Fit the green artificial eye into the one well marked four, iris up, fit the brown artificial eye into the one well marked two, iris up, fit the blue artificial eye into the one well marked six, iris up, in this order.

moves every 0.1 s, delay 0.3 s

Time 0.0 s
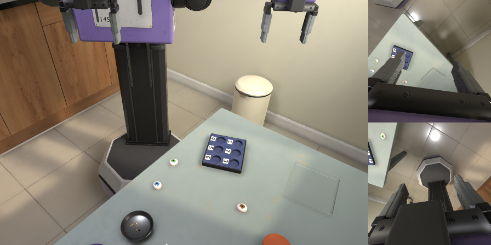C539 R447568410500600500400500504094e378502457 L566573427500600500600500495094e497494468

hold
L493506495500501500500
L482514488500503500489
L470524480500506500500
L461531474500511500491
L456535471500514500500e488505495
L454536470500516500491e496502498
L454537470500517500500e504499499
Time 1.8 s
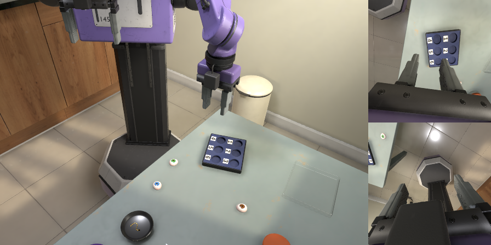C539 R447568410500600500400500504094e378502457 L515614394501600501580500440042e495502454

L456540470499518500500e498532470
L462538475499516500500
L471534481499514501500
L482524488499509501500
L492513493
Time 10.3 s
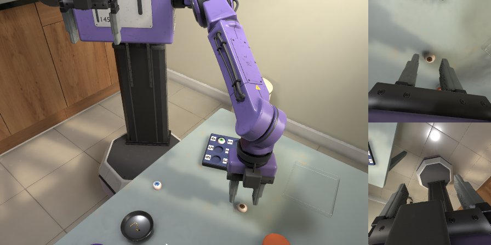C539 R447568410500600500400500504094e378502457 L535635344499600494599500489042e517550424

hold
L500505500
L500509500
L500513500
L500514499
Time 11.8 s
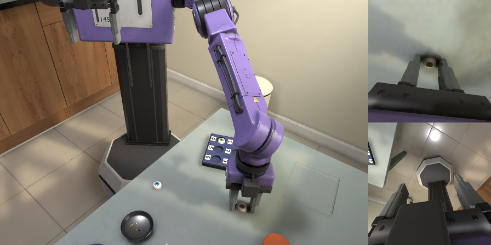C539 R447568410500600500400500504094e378502457 L535641344499600493599500489025e518556424

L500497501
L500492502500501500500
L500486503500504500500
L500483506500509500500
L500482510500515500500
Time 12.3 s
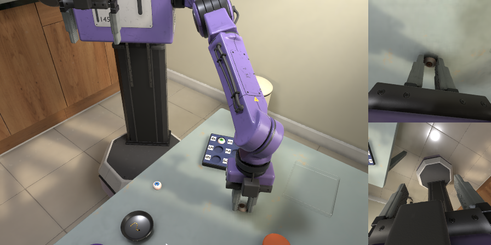C539 R447568410500600500400500504094e378502457 L535640344499600493599500488024e518555424

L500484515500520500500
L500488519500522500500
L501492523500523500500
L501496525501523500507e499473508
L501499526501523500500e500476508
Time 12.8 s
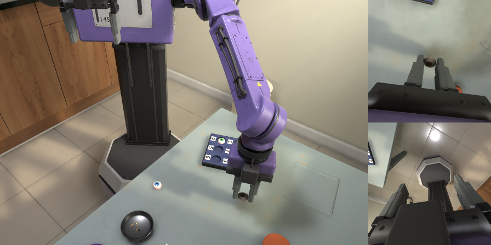C539 R447568410500600500400500504094e378502457 L535634349498600493594500467025e517543426

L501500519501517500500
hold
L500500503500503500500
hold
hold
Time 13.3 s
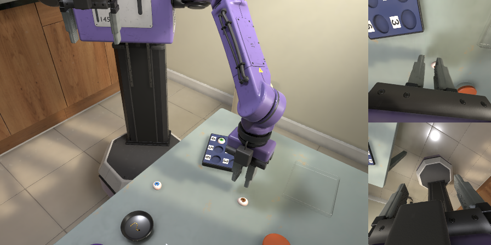C539 R447568410500600500400500504094e378502457 L536633358496600494581500441022e517533429

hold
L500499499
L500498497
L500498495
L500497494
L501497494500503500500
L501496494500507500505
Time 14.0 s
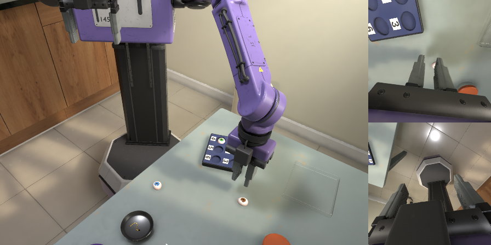C539 R447568410500600500400500504094e378502457 L536633357496600494581500441022e517534428

L501496493500513499500
L500496492500518499504
L500497491500521498500
L500498490501523499503
L501500490501523498500
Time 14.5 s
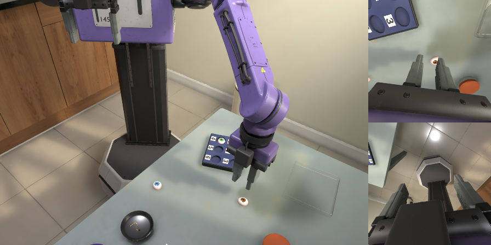C539 R447568410500600500400500504094e378502457 L536631353496600495570499429031e519536428

L501501491501524499504
L501503492500524499500
L501505494500524499504
L500506496500523498500
L500506497500523498500
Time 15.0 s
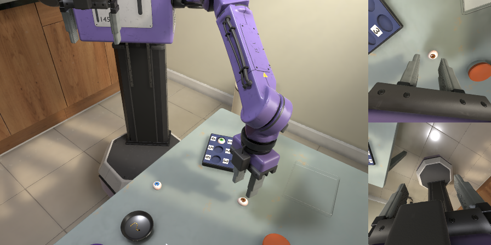C539 R447568410500600500400500504094e378502457 L536631349497600498541499409042e521543426

L500506498501523498500
L501506499501523499500
L501506499501523499500
L500504499500523499500
L500503500500521499500
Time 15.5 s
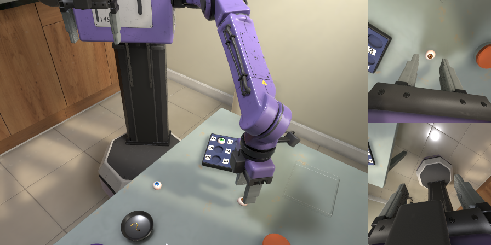C539 R447568410500600500400500504094e378502457 L537634348499600499510500401042e522548425

L500503500500517499500
L500502500500510499500
L500501500500505499500
hold
hold
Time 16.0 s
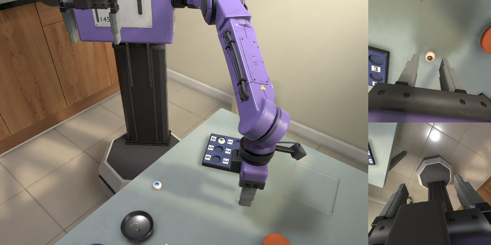C539 R447568410500600500400500504094e378502457 L537635348500600500481500402042e523550425

hold
L500505500
L501510499
L501514499
L500514500
L500511500
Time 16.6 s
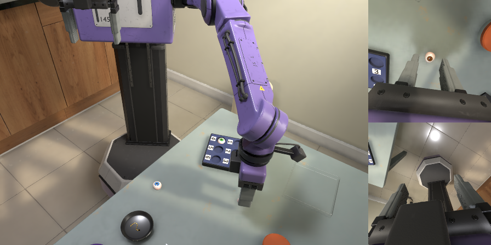C539 R447568410500600500400500504094e378502457 L537637348500600500480500402042e523551425

L500508500500500500492
L500505500
hold
hold
hold
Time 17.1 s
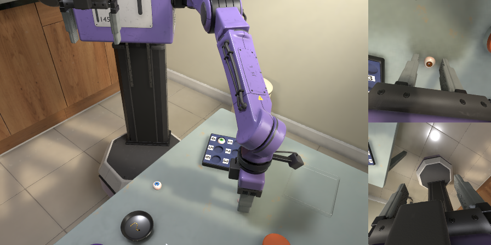C539 R447568410500600500400500504094e378502457 L537641348500600500480500402042e523555425

L500500500500500500478
hold
hold
hold
L500496501
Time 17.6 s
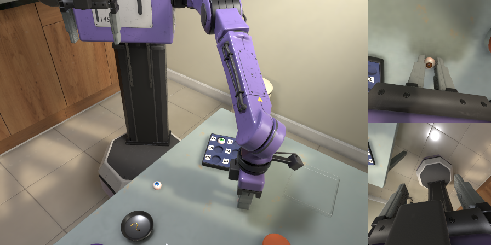C539 R447568410500600500400500504094e378502457 L537642348500600500480500402022e523556425

L500491502
L500486503500504500500
L499483505500509500500
L500482510500515500500
L500483515500519500500e500466506
L500488520500521500500e500465508
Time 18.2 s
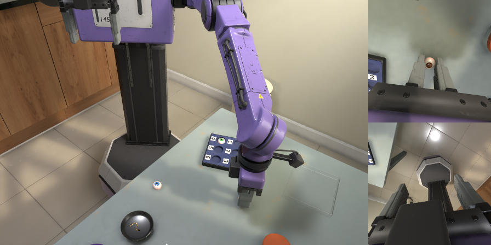C539 R447568410500600500400500504094e378502457 L537639349500600500478500402022e523550425

L500492523500522500500
L500496525500522500500
L500499526501523500500
L500500526501523500500
L500500525501523500500
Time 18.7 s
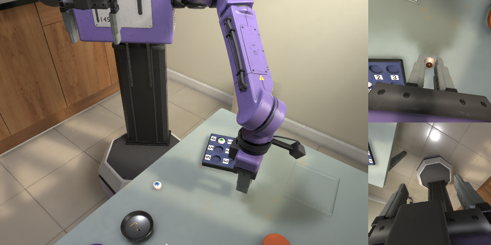C539 R447568410500600500400500504094e378503457 L537633357500600499448500415022e524536429

L500500525500522500500
L500500526500522500500
L499501526500522500500
L500500526501522500500
L500501526501522500500
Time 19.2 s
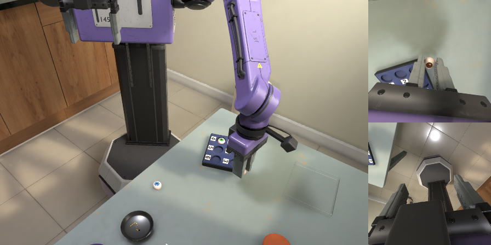C539 R447568410500600500400500504094e378503457 L537633367500600500424500435022e528526434

L500500525501522500500
L500502524500522501500
L500502522500522501500
L500503520500522500500e517495511
L500504516501522500500e520499510
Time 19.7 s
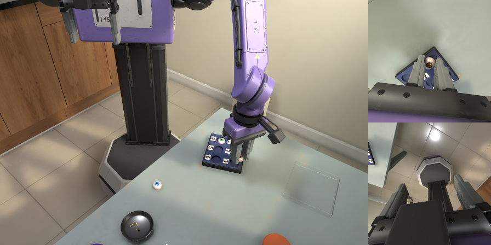C539 R447568410500600500400500504094e378503457 L537634378500600500407500463022e533520439

L500504512501520500500e522503509
L500503509501516500500e520504508
L500502505500510500500e514503506
hold
hold
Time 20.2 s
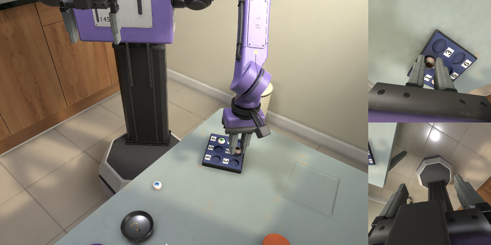C539 R447568410500600500400500504094e378502457 L537635385500600500400500495022e541520443

hold
hold
L500502500500501500500
L500505499500502500500e505505499
L499506499e507507499
L500506499e507507500
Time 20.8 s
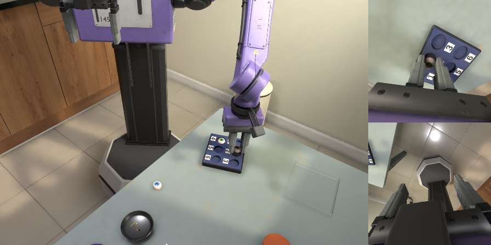C539 R447568410500600500400500504094e378502457 L538636386500600500400500501022e543520444

L500505500e504505500
L500504500
hold
L500501500500500500508
L500500500
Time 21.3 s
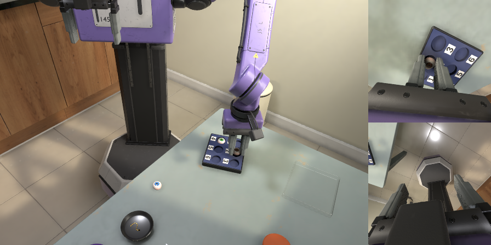C539 R447568410500600500400500504094e378503457 L538638386500600500400500503022e545523444

hold
hold
hold
hold
L490488495500498500500
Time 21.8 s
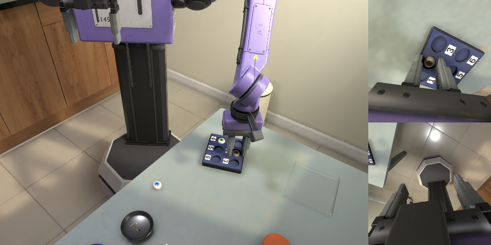C539 R447568410500600500400500504094e378503457 L537638386500600500400500503030e545523444

L478479489500496500505
L461479481500491500500
L449488475500487500509
L441497471500484500500
L438501469500483500512
L438503469500483500500
L438503470499483500500
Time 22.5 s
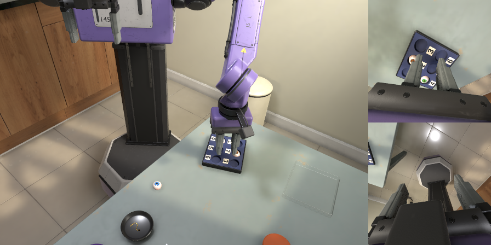C539 R447568410500600500400500504094e378503457 L521632378500600500401500489030e534521439

L438503470499483500500
L439504471499483500500
L448505475499485501500
L460506480499487501500
L476505488
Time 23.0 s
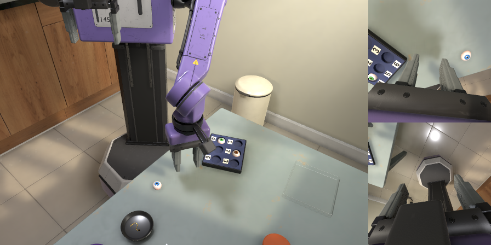C539 R447568410500600500400500504094e378503457 L494634365501600501407501464042e514529430

hold
L497501499500499500500
hold
hold
hold
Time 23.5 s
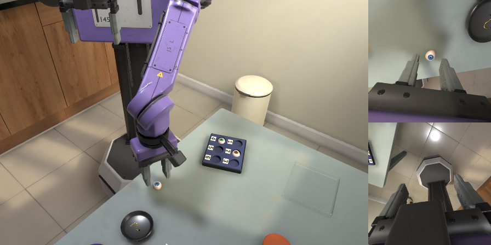C539 R447568410500600500400500504094e378503457 L483635360500600500412500453042e506536428

L501505499
L502510498
L502514498
L501514499
L500511499
L500508500500500500492
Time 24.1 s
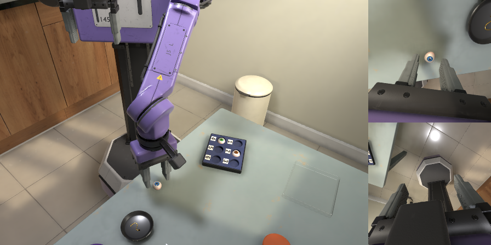C539 R447568410500600500400500504094e378503457 L484638360500600500412500453042e506538427

L500505500
L500503500
hold
hold
L500500500500500500485
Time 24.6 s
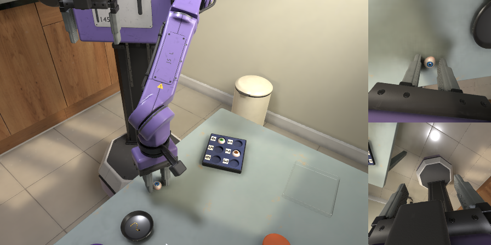C539 R447568410500600500400500504094e378503457 L484642360500600500412500453034e506541426

hold
hold
hold
L506485504500502500500
L514472508500504500500
L530471516499510500500
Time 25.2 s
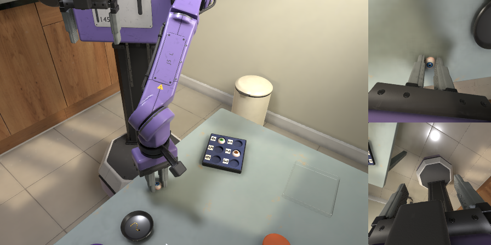C539 R447568410500600500400500504094e378503457 L484642360500600500412500453022e506541426

L544481526500515500500
L554493532501518500500e539469517
L558498534501519500500
L559501534501520500500
L557502533501520500500
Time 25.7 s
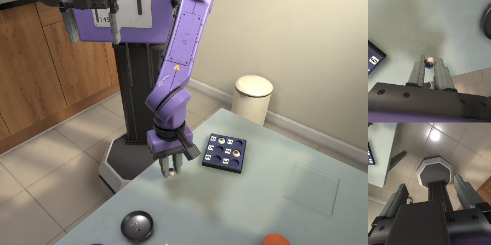C539 R447568410500600500400500504094e378503457 L497633367500600499406500467022e516527431

L549505528501518500500
L537507522500515500500
L522506513
L510503506500505499500
hold
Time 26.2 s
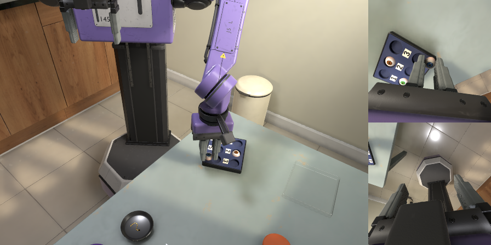C539 R447568411500600500400500504094e378502457 L520635379499600500400499494022e534522439

hold
hold
L500502499
L501505498
L501507498
L500506498
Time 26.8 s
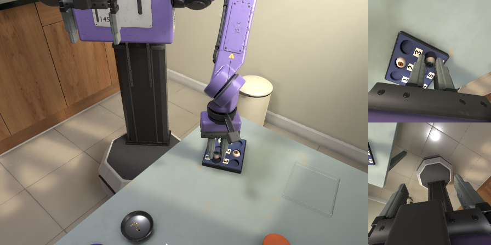C539 R447568410500600500400500504094e378502457 L523635381500600500400500499022e536522439

L500504499
L500503500
hold
L500501500500500500510
L500501500500500500508
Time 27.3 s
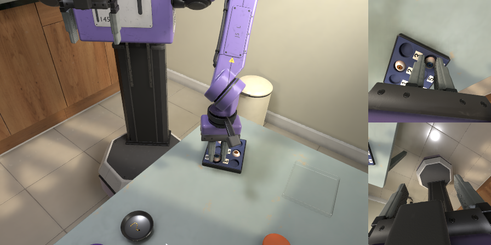C539 R447568410500600500400500504094e378502457 L523638380500600500400500499022e536523438

hold
hold
hold
hold
L500485501500500500503
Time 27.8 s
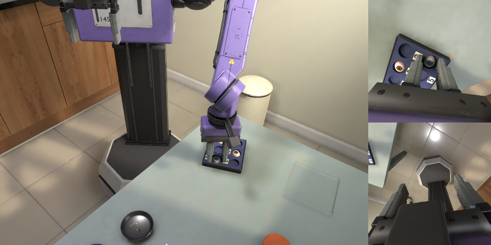C539 R447568410500600500400500504094e378502457 L523638380500600500400500499030e536524438

L499470504500500500523
L498457513
L497452524500500500517
L496453535
L495457542e502462542
L495465541e501468540
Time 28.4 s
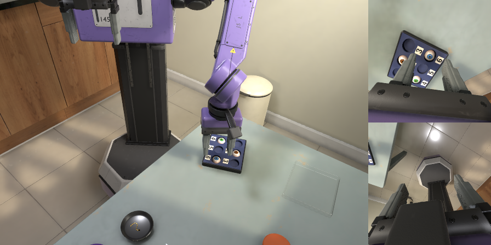C539 R447568410500600500400500504094e378502457 L523628383500600500400500499066e537515445

L495472535e500475535
L497482523
hold
hold
hold
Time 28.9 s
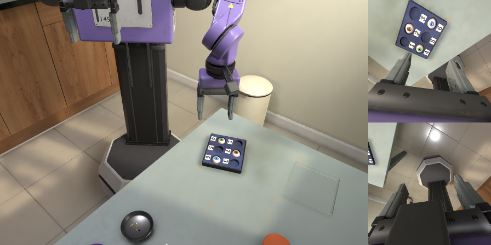C539 R447568411500600500400500504094e378502457 L521611399500600499400500499070e538502461

hold
hold
hold
hold
hold
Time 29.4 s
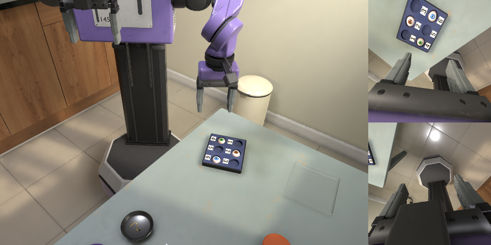C539 R447568410500600500400500504094e378502457 L521611400500600500400500499070e538502462

hold
hold
hold
hold
hold
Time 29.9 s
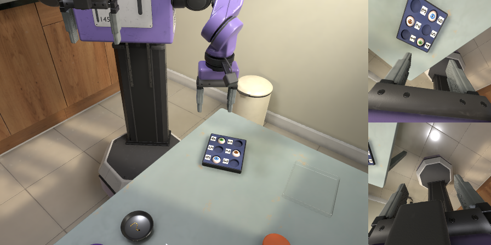C539 R447568410500600500400500504094e378502457 L521611400500600500400500499070e538502462

hold
hold
hold
hold
hold
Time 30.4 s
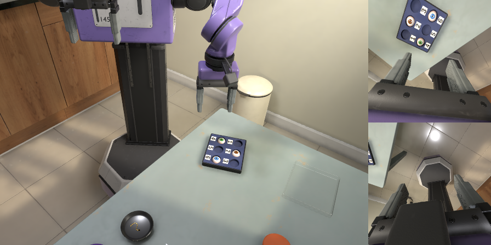C539 R447568410500600500400500504094e378502457 L521611400500600500400500499070e538502462

done
